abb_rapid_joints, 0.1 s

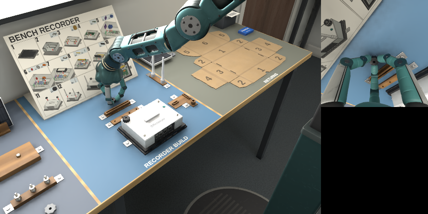R joints -27 35 31 -18 -28 -154, 551 221 817, 0 0 -100, -97 -24 0, 18, tips 0 -18 152, 15 8 152, -15 8 152. Torso joints 809. Base. Camera -182 643 1486, 56 -51 -65, -67 -74 1
MoveAbsJ [-26.9,35.2,31.3,-18.0,-28.4,-154.0], vmax, fine, tool0;
g_MoveTo 17.8;
Set_thumb [0.0,-17.9,151.8];
Set_index [14.6,8.4,152.0];
Set_middle [-14.7,8.5,151.6];
Set_torso [808.8];
Set_base [0.0,0.0,0.0];

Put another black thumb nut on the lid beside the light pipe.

MoveAbsJ [-26.9,32.5,39.7,-15.3,-33.9,-157.2], vmax, fine, tool0;
g_MoveTo 3.1;
Set_thumb [0.0,-9.4,147.9];
Set_index [3.4,2.3,146.6];
Set_middle [-3.9,2.2,145.9];
Set_base [-0.2,0.0,0.0];
